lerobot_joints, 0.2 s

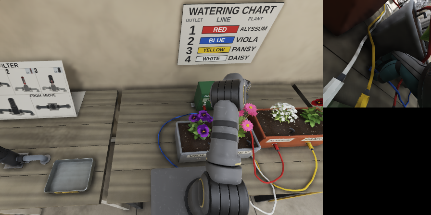R joints 8 59 -31 77 27 81 140, 429 -186 857, 23 20 -95, -97 17 -20, 9, tips 13 28 104, 21 50 105, 6 49 105. Torso joints 594. Base. Head -3 53. Camera 14 155 1558, 60 -3 -80, -5 -100 0
{"j1.pos": 7.7, "j2.pos": 59.1, "j3.pos": -31.0, "j4.pos": 77.2, "j5.pos": 27.4, "j6.pos": 80.7, "j7.pos": 139.7, "grip.pos": 11, "thumb_x.pos": 12.6, "thumb_y.pos": 28.2, "thumb_z.pos": 104.1, "index_x.pos": 20.6, "index_y.pos": 50.2, "index_z.pos": 104.9, "middle_x.pos": 5.9, "middle_y.pos": 49.0, "middle_z.pos": 104.9, "t1.pos": 594.0, "forward.pos": 0.0, "left.pos": 0.0, "turn_left.pos": 0.0, "pan.pos": -2.8, "tilt.pos": 53.4}

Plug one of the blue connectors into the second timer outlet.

{"j1.pos": 6.4, "j2.pos": 56.7, "j3.pos": -31.6, "j4.pos": 78.4, "j5.pos": 26.6, "j6.pos": 81.7, "j7.pos": 140.1, "grip.pos": 0, "thumb_x.pos": 15.0, "thumb_y.pos": 48.7, "thumb_z.pos": 96.1, "index_x.pos": 18.5, "index_y.pos": 40.1, "index_z.pos": 101.2, "middle_x.pos": 4.5, "middle_y.pos": 40.0, "middle_z.pos": 100.2, "t1.pos": 594.1, "forward.pos": 0.0, "left.pos": 0.0, "turn_left.pos": 0.0, "pan.pos": -2.9, "tilt.pos": 53.4}
